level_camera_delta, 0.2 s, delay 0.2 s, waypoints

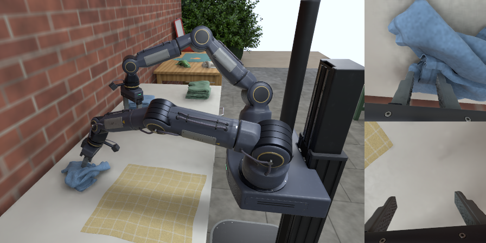R -242 457 993, -9 100 2, -71 -7 71, 90. L -435 619 838, -49 87 9, -17 0 -99, 34. Base. Camera 1457, -1 46 89, 100 3 0

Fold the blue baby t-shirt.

R500500500 L500499498500500500492 B500500500
